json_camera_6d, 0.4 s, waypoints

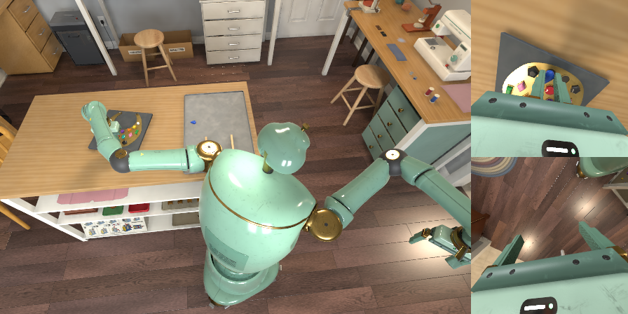R 630 300 781, -1 55 84, -83 -47 30, 110. L -586 -77 1191, 0 53 85, -100 7 -4, 18. Base. Camera 1009, 0 -54 -84
{"right": {"position": [0.630, 0.300, 0.781], "rotation": [-0.563, 0.690, -0.455, -0.827, -0.474, 0.303], "gripper": 0.110}, "left": {"position": [-0.586, -0.077, 1.191], "rotation": [0.076, 0.845, -0.530, -0.997, 0.066, -0.038], "gripper": 0.018}, "base": [0.000, 0.000, 0.000]}

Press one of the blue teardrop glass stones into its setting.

{"right": {"position": [0.631, 0.300, 0.782], "rotation": [-0.563, 0.692, -0.453, -0.827, -0.474, 0.303], "gripper": 0.110}, "left": {"position": [-0.590, -0.077, 1.193], "rotation": [0.136, 0.840, -0.526, -0.991, 0.117, -0.069], "gripper": 0.009}, "base": [0.000, 0.000, 0.000]}
